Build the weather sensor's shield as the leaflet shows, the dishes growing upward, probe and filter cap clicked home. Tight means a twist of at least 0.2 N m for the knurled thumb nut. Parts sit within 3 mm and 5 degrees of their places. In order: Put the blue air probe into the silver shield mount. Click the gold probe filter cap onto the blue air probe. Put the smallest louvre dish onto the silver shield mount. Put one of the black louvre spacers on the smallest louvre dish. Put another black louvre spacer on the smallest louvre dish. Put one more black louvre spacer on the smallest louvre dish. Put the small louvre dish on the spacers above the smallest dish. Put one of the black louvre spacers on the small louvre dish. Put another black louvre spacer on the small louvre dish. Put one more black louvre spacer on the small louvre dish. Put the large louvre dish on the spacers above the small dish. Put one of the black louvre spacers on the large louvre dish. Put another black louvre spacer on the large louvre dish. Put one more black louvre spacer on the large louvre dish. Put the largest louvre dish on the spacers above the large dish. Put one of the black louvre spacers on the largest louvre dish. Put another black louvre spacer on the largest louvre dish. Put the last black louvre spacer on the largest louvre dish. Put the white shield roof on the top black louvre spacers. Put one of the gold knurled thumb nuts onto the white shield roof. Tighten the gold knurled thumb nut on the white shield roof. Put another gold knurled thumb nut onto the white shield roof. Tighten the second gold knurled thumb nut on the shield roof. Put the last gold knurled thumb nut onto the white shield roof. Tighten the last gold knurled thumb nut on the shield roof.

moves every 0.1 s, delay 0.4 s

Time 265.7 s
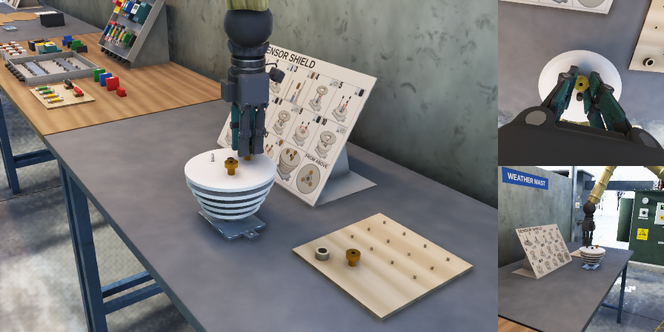C526 R498597478499600501517501401021e481433425

R500500499499559500500e472498527
R500500499499559500500e474500525
R501500499499560500500
R501500499499560500500e472502526
R500500499499559500500
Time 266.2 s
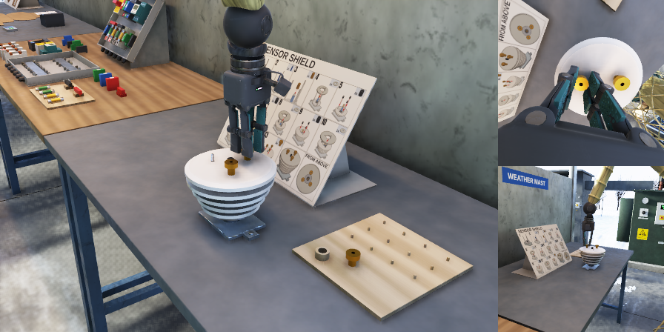C526 R498597479500600501419501442021e466430439

R500500499499559500500e471505526
R500500499499552500500
R501500499499539500500e467509529
R501500499499524500500
R501500499499510499500
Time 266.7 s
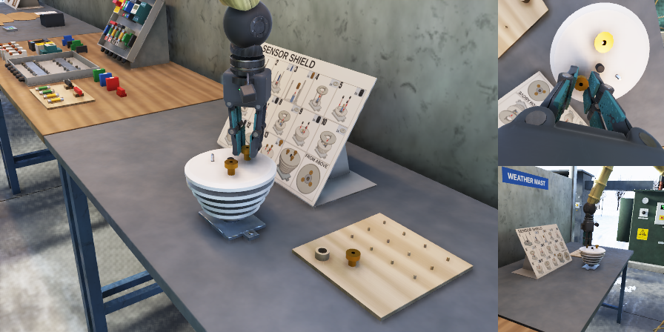C526 R498597479500600501412500548021e453431451

R501500499499502499500
hold
hold
R500500500500500500500
hold
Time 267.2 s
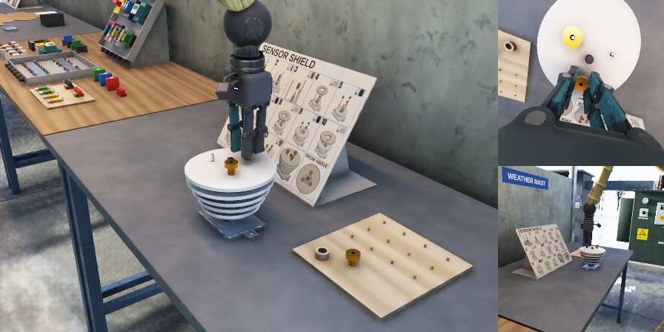C526 R498597479500600500438500578021e444434458

hold
hold
R500500500500500500500
hold
hold
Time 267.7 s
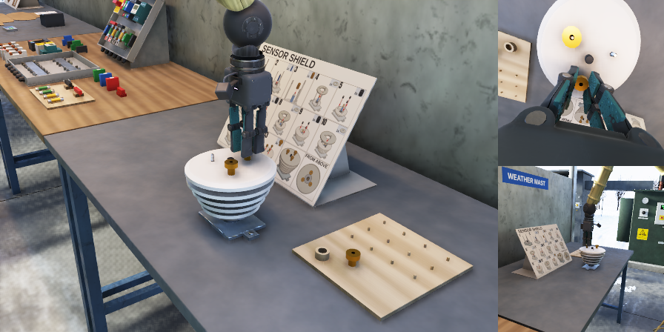C526 R498597479500600500438500579021e443434459

hold
R500500500499488500512
R500500499499474500500
R501500499500460500500
R500499500500448500500
R500499500500442500500e527493475
R499500500500442500500
R500500500500442500500
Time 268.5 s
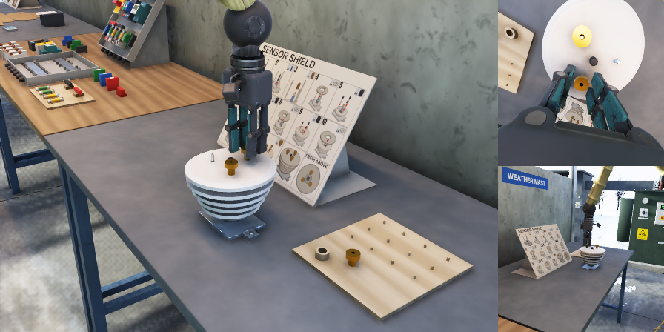C526 R498597478500600500415500553033e448433455

R500500500500442500500
R499499500500442500500e527499475
R499499500500442500500
R500500500500442500500
R500500500500442500500
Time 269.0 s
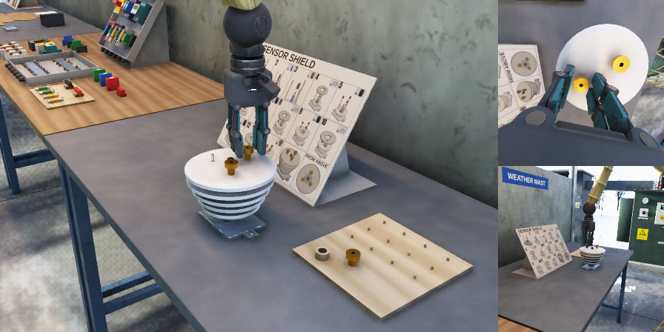C526 R498597478501600499414500448033e461430443

R499500501500442501500
R499500500500442501500
R500500499500442500500e529509471
R500500500500442500500
R500500500500442500500
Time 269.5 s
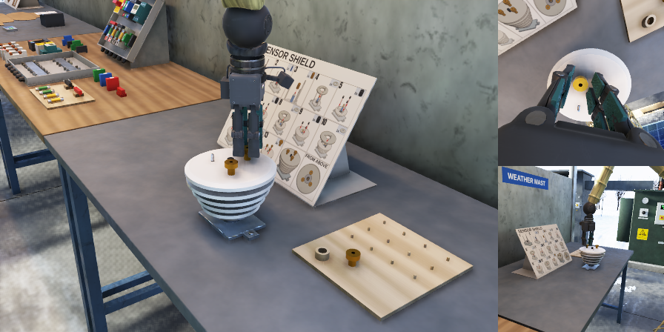C526 R498597478500600500507500400033e475432430

R499500500500442500500e530515469
R499499500500442500500
R500499500501442500500
R500500500501442500500e526522470
R499500500500442500500
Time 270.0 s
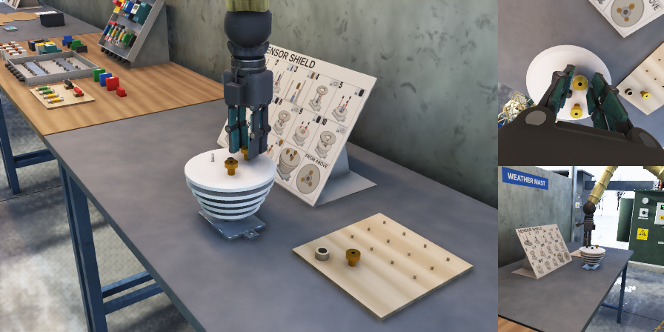C526 R498598478500600499592499461033e491438414

R499500500500443500500e521522476
R499500501500444500500
R499500500500445500500e516520481
R499499500500446500500
R500500500500447500500e513518484
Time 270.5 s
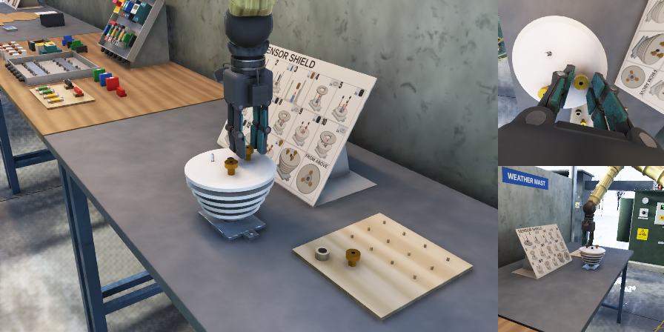C526 R498598478500600500577500564033e505449399

R500500500500447500500
R499500500500447500500e510515487
R499500500500447500500
R499500500500447500500e508515489
R499499501500447500500
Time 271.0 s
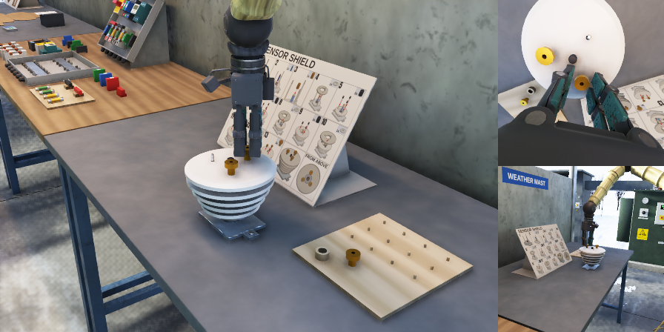C526 R498598478500600499487501599033e512459391

R499500500500449500500
R499500500500459500500e505509493
R499500500500472500481
R500499500500487500500
R500499500500500500500
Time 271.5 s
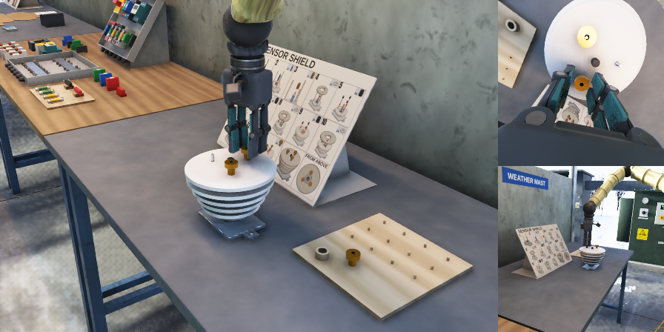C526 R498598478501600499410501543033e516465386

R500499499500512500500
R500499499500523500500
R500499499500536500500e496493505
R500499500500547500490
R500499500500552500500e494489508
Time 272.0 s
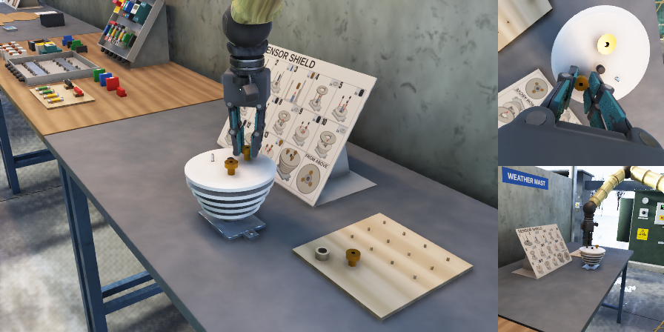C526 R498598478501600499403501526021e517467385

R500499499500553500500
R500499499500553500500e493487509
R500499499500554500500
R500499499499555500500e490485513
R500499499499555500500
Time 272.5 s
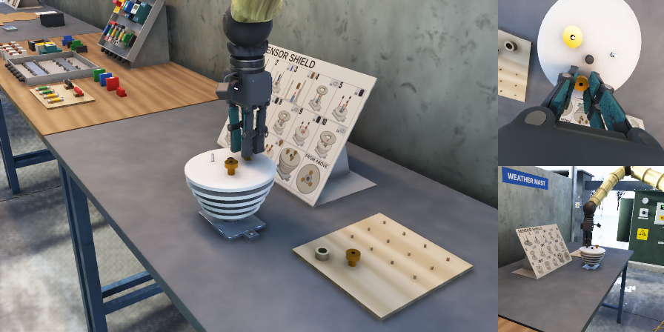C526 R498598478500600500454500589021e514461388

R500499499499555500500e487483516
R500499499499555500500
R500500499499556500500e484481520
R500500499499557500500
R500500499499558500500e479479525
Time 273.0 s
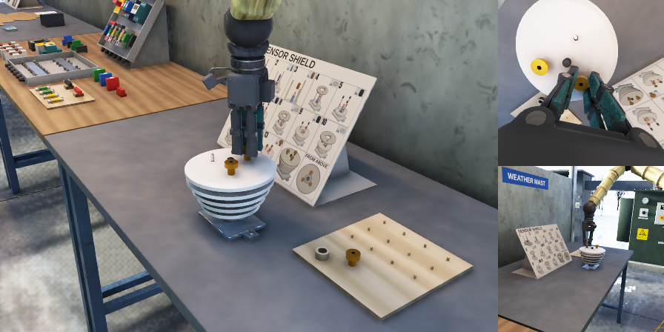C526 R498598478500600500550500587021e508453395

R500500499499558500500
R500500499499559500500
R500499499499560500500e472481531
R500499500499560500500
R500499499499559500500
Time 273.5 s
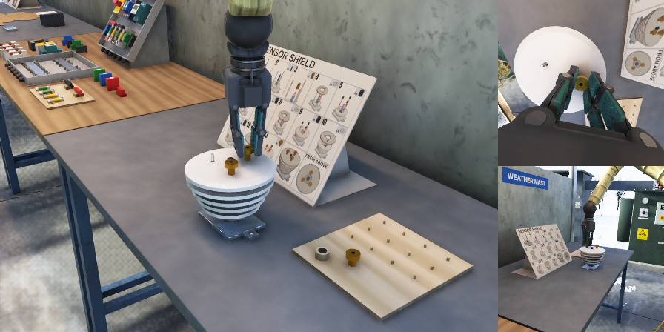C526 R498598478500600501600500499021e498442407

R500499499499559500500
R500499500499559500500e471490530
R500499499499559500500
R500499499499559500500
R500499499498559500500
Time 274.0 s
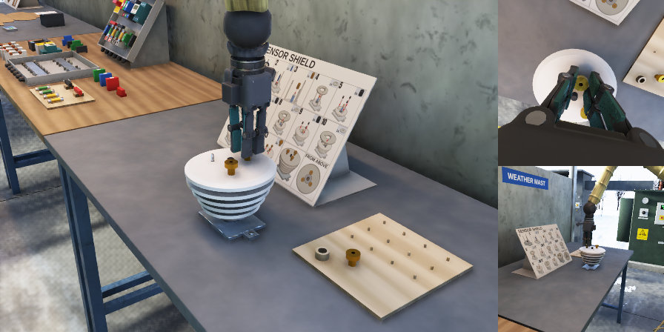C526 R498598478500600501543501410021e482434423

R500499499498559500500e473497527
R500499499499559500500
R500500499499559500500
R500500499499559500500
R500500499499559500500e473502524
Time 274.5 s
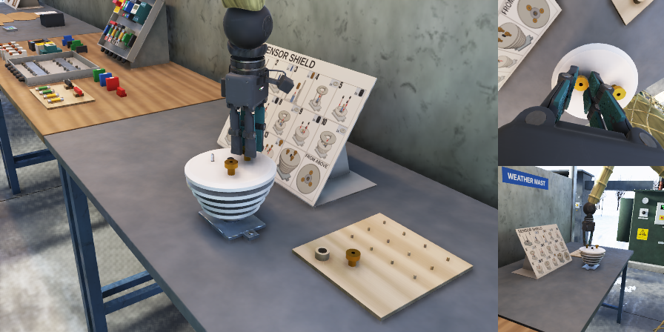C526 R498598479500600500438500421021e468430437

R500500499499559499500
R500500499499559500500e470505526
R500500499499558500500
R500500499499547500500
R500500499499533499500e472509524
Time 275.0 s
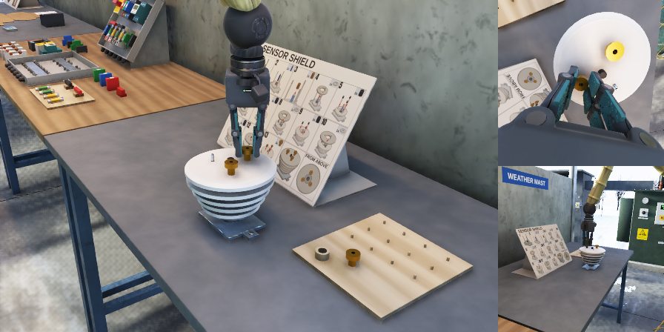C526 R498598479500600500402500520021e455431449

R501499499499518499500
hold
hold
R500499499499486500512
R500499499499470500500
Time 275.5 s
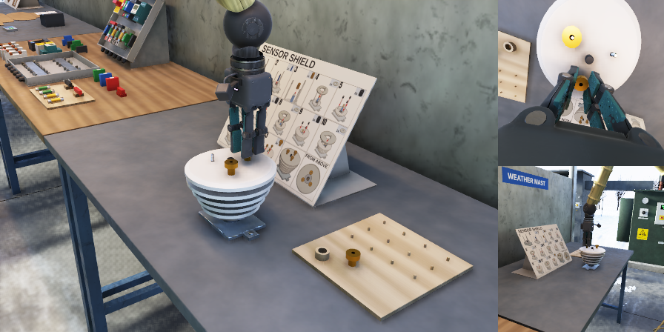C526 R498598479500600500442500582021e442434460

R500500500500456500500
R500500500500446500500
R500500500500441500500
R499500500500440500500
R499499500500441500500e527496475
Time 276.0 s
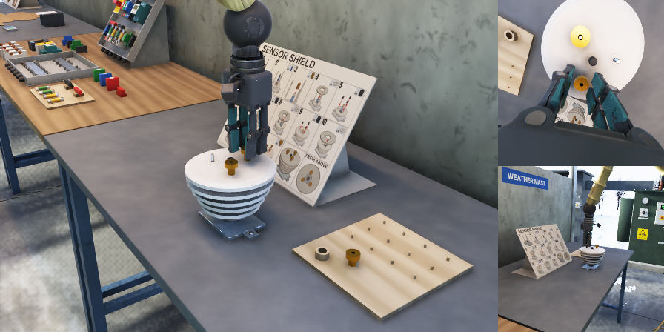C526 R498598478500600500416500554033e447433456

R500499500500441500500
R500500500500441500500
R500500500500441500500
R499500501500441500500
R499500501500441500500e528503474
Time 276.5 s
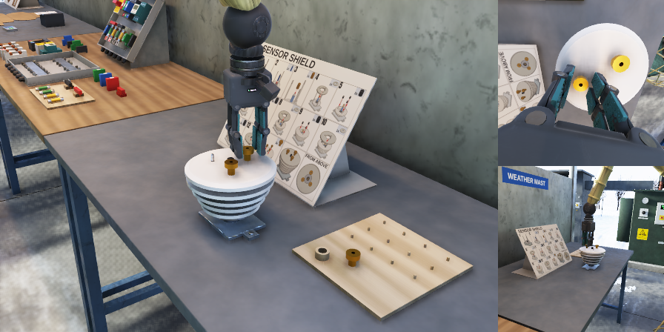C526 R498598478501600500414500448033e461430444

R500499500500441500500
R501499499500441500500
R500500499500441500500
R499500500500441500500
R499500500500441500500e531514468
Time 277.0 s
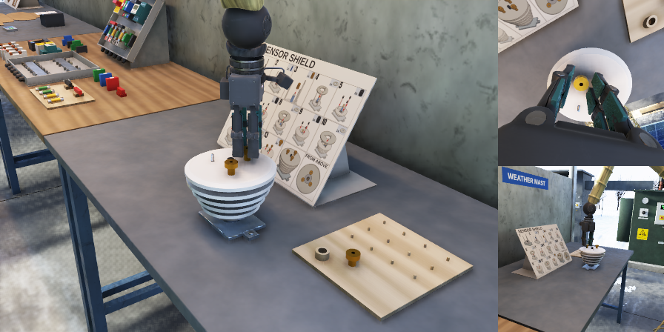C526 R498598478501600500509500400033e475432431

R499500500500441500500
R500500499500441500500
R500500500500441500500e530521468
R499500500500442500500
R499500500500443500500
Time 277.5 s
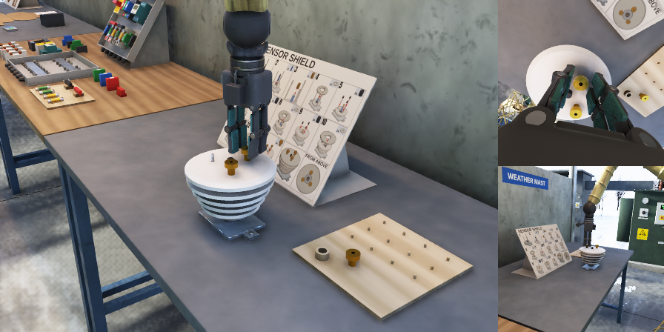C526 R498598478500600500594500465033e491438415

R499500500500444500500e521521476
R499500500500446500500
R500500500500453500500e514517483
R500499500500462500481
R499499500500477500500
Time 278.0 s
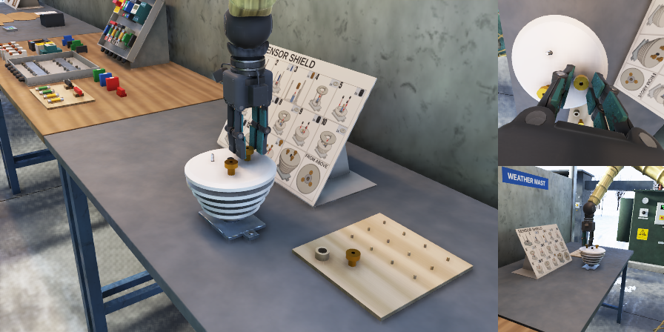C526 R498598478500600499575500566033e504449400

R499500500500494500500
R498500499500508500500e500500501
R498500499500518500500
R499500500500532500500
R499500500500546500500e487485516
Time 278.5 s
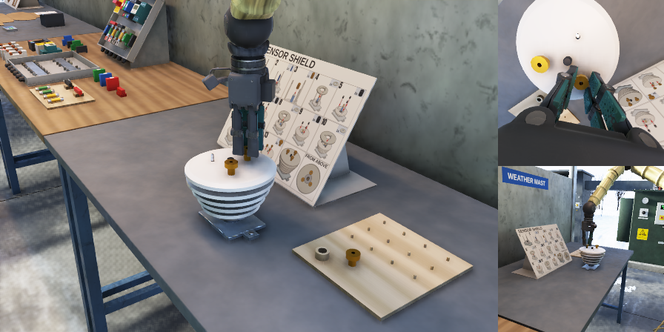C526 R498598478500600499528500596023e509454395

R499500500500553500500
R499500500500555500500
R499500500499557500500e477479527
R499500501499559500500
R499500501499559500500e473481531
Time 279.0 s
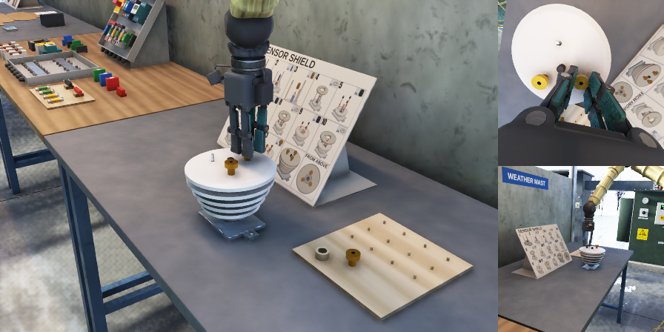C526 R498598478500600500581500559023e504448400

R500500501499559500500
R500500501500560500500
R500500501500560499500e469486533
R501500501499560499500
R501500501499559499500
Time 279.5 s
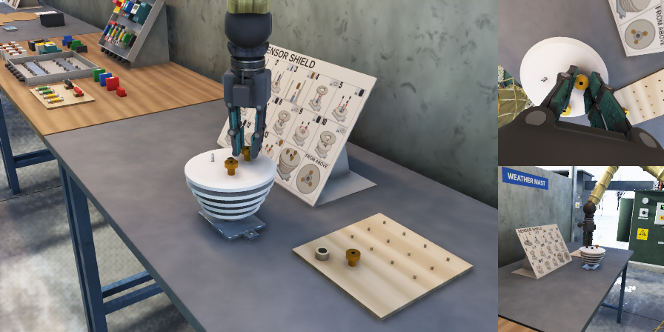C526 R498598478499600500590500456023e490438415

R501500500499559499500
R502500500499560499500
R502500500499560500500e474497526
R502500500499559500500
R501500499499560499500e474499525
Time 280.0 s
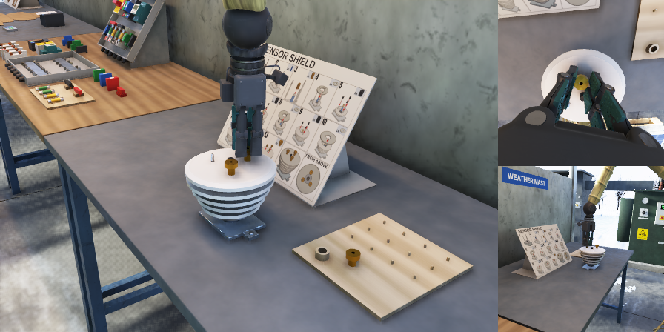C526 R497598478500600500499500400023e475431431

R500500499499560499500
R500500499500560499500
R500500500500497500500
hold
R500500499500487501490
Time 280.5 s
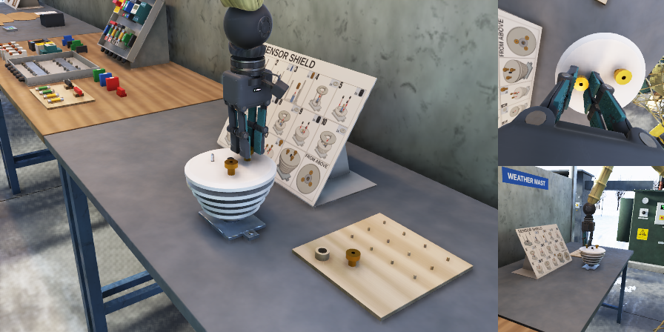C526 R498598479500600500410500457022e462431443

hold
hold
R500500500500514499500
R500499500500528499500e488500510
R500499500499533500500
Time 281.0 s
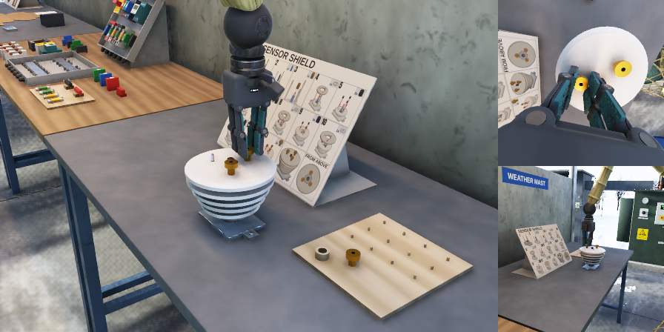C526 R498598479500600500410500455021e461430444

R500499500499532500500
R500499500500521500500
R500500500500509499500
hold
hold
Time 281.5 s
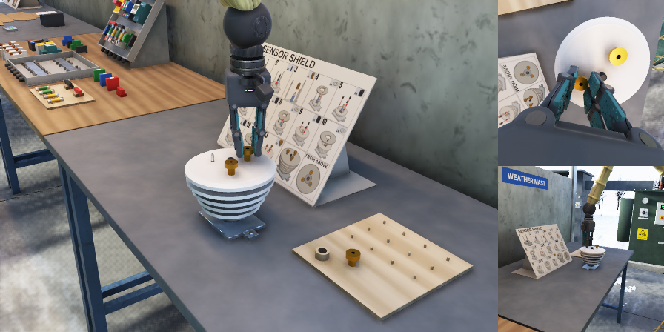C526 R498598479500600499400500496022e456431448

R500500499500501500511
hold
hold
R499499500
R499498501
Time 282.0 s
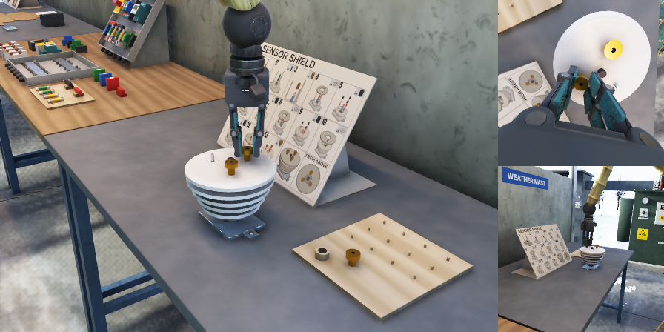C526 R498598479500600500400500503023e455431449

R499493500
R500488499
R503482497500495500500
R506479494500489500503
R511483489500480500500
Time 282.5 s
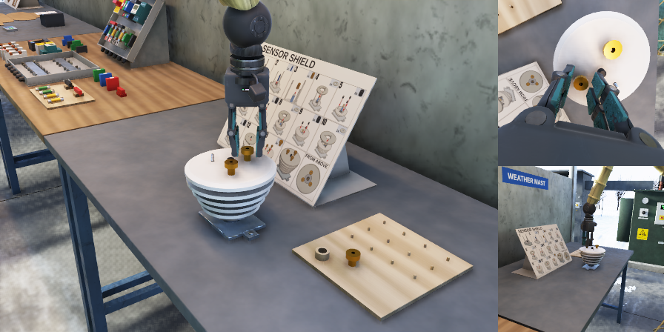C526 R498597479500600499400500503034e454430449

R516492483500472500500
R520500480500466500500
R522507479500462500500e537504468
R522511478500461500500e540508468
R522513478500461500500e538511469
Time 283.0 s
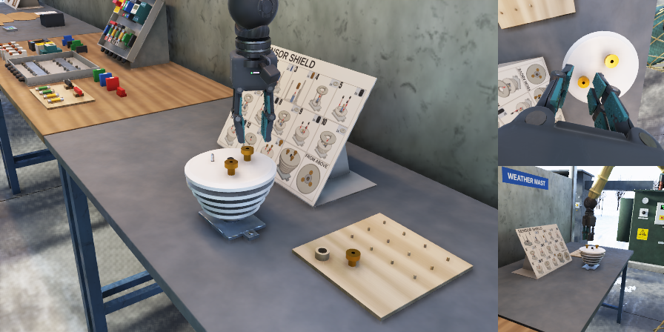C526 R503588474501600500403501475037e458424439

R523515478500461500500e536514470
R523517478500460500500e535516470
R523517477500460499500e534517469
R522517477500461499500e533518467
R522517477500461500500e532519466
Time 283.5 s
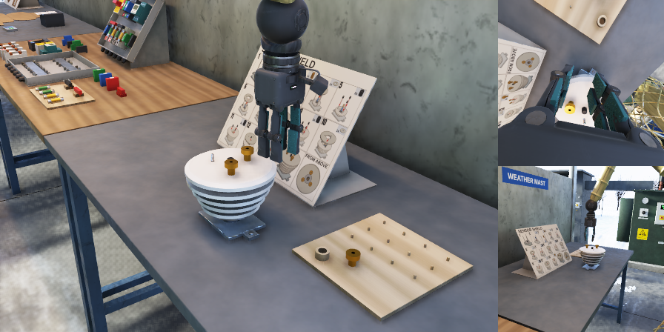C526 R515594462500600500444500417037e478429422

R522517478500461500500e531521465
R522517478500461499500e529522463
R522517478500460499500
R523517478500460499500
R522518477500461500500
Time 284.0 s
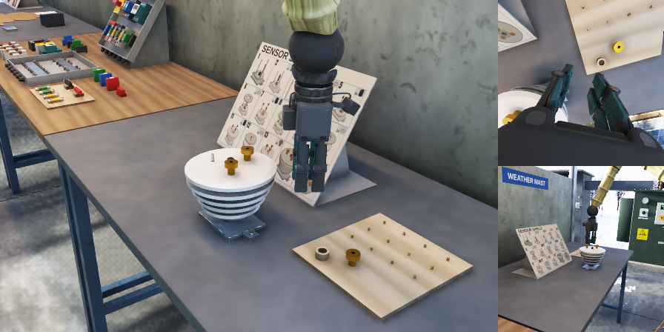C526 R528604450500600500516500401037e497439404

R520520479500464500500
R518521482500467499500e519529468
R513521487500476499500e514525479
R508519491500485500500
R504513496500492500500
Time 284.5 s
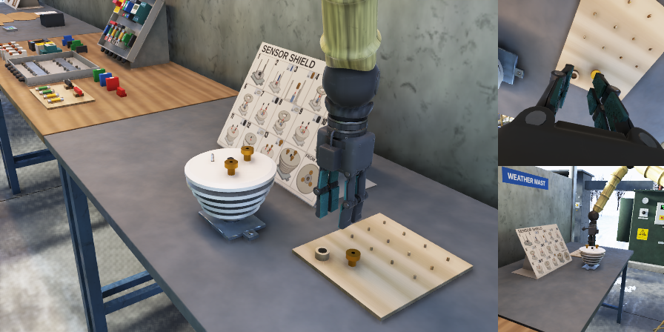C526 R540614437500600500578500437037e511454382

R500506499
R499502500
R499500500500500499500
hold
hold
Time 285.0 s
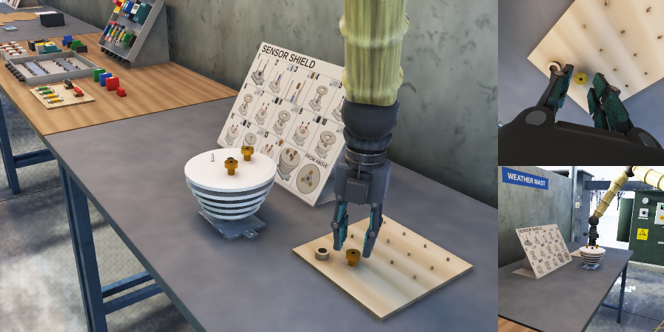C526 R545623433500600500592500461037e516463376

R499502501
R499505501
R499508501
R499509501
R499506500
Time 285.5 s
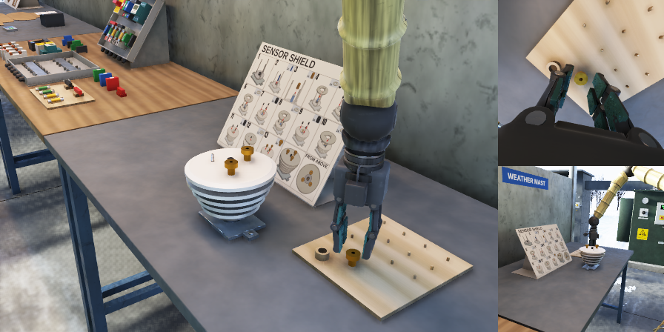C526 R545624433500600500592500461037e516463377

R500502500
hold
R499500500500500500475
hold
hold
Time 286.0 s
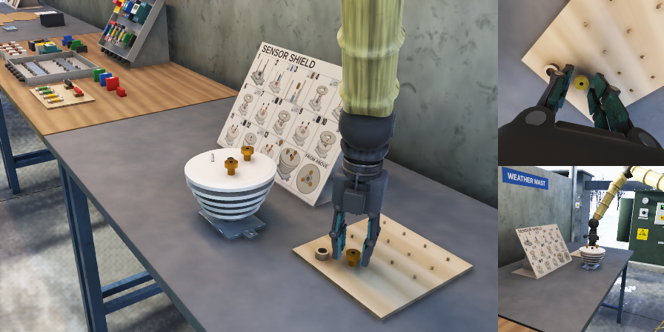C526 R545627433500600500592500461037e517466379

hold
hold
hold
hold
hold
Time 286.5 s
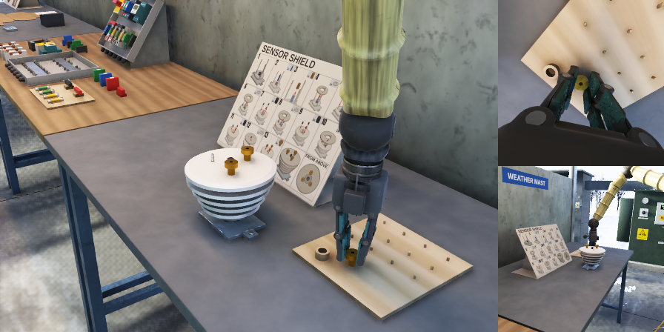C526 R545627433500600500592500461021e517466379

R499494500
R499488501
R497480502500496500500
R493475504499490500500e495486487
R487474508500482500500
R483477512500475500500
R479480515500468500500
R477482516499465500500e498495491
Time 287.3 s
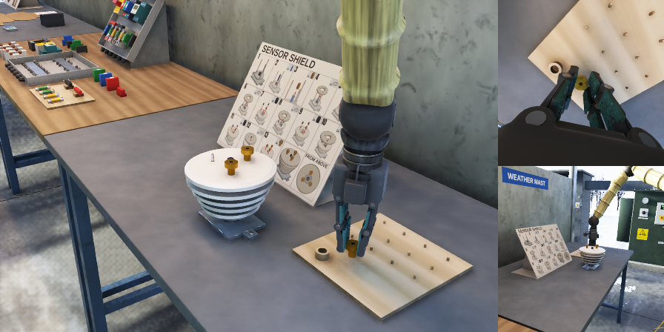C526 R543620434500600500595499467021e515461375

R476483516499463500500
R476484517500463500500
R476485517500463501500e500499494
R475485517500463501500e501501493
R476484517501463500500e500500495
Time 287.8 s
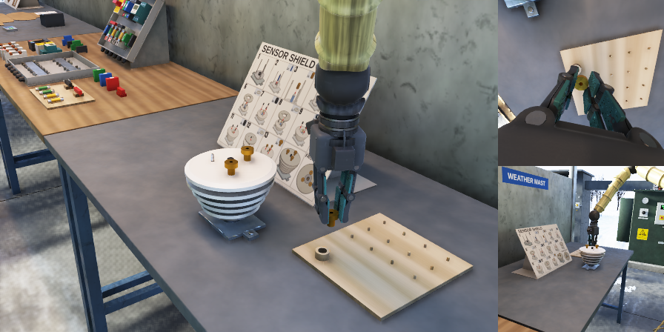C526 R532609442501600499597500526021e513456371

R475484516500463500500e500499497
R475485516500463500500
R475486517500462501500
R476485517500462501500e500501501
R476485516500463500500e500501501
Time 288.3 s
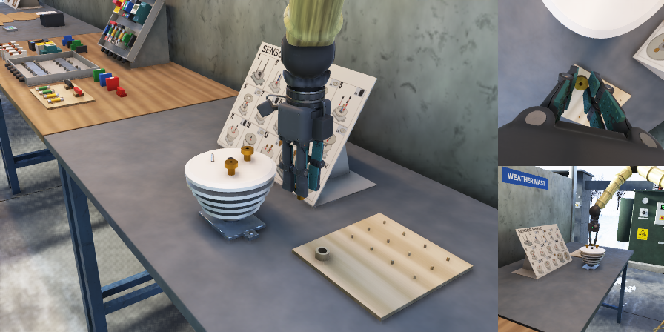C526 R520601451501600499557500582021e513455369

R476485516500463500500
R476484517500463501500
R475485517500463501500e500500505
R476485516500463500500e500500506
R476486516501462500500e499499508
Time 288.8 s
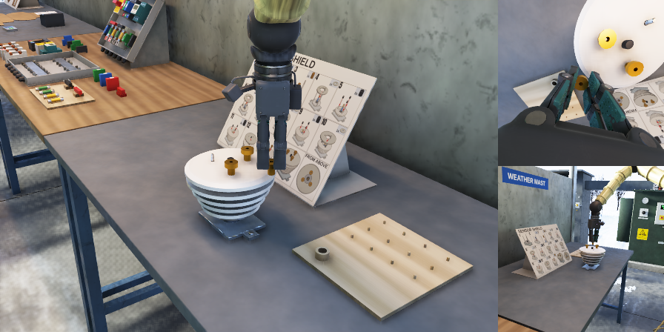C526 R507593459501600499490501599021e513455371

R476487517500462501500e499499510
R475490517500463500500e500501512
R476492517500464500500e500502514
R478497515500465501500
R480503514500468501500
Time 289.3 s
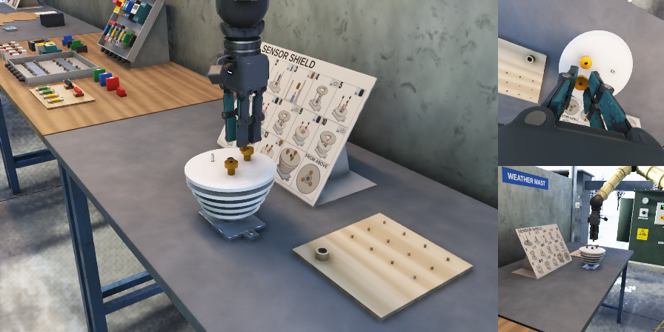C526 R493586468501600499427501569021e512454376

R484510511501476500500
R488516507501484500500
R493517504500490500500
R497514502500495500500e503509508
R499510501
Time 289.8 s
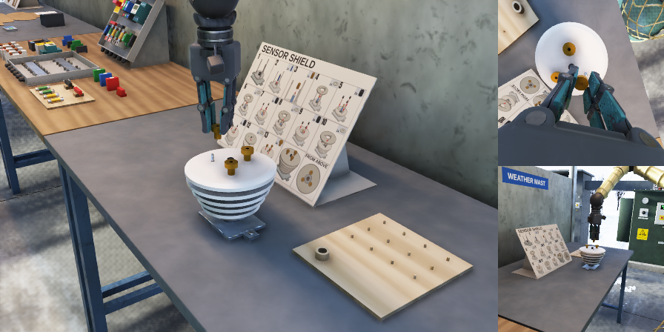C526 R482586476501600499401501516021e511455385

R500505500
hold
hold
R499501499
R499503499
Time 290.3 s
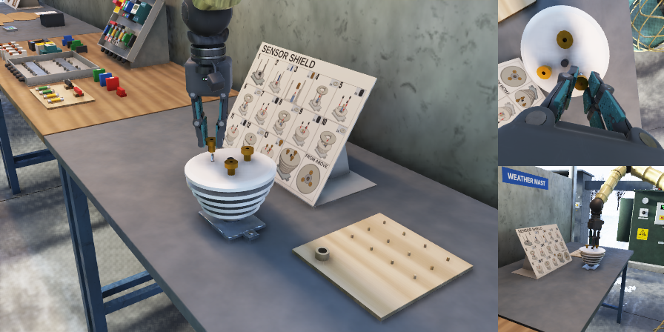C526 R481593477501600499400501506021e512459390

R500505500
R500505500
R499506500
R499505501
R499503501
R499502500500500501500
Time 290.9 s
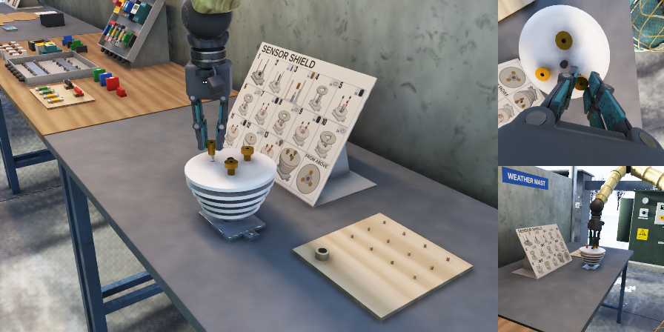C526 R481594477501600499400501506021e512459391

R499501500
hold
hold
R499500500500511500500
R499501500501524500500e498497502
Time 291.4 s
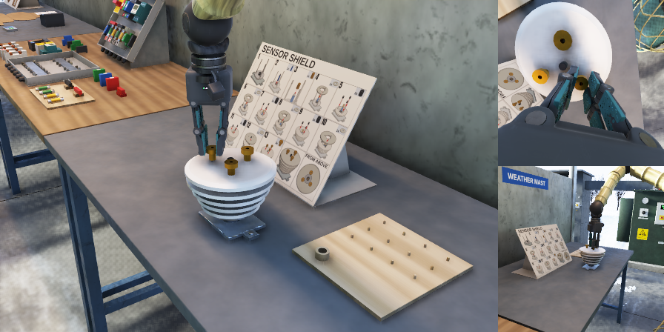C526 R481597477500600499400501506021e513460392

R499501500501536500500
R499501500500546501500e495492506
R499501500500550501500e494492507
R499501500500551500500e493491508
R499501500500552500500
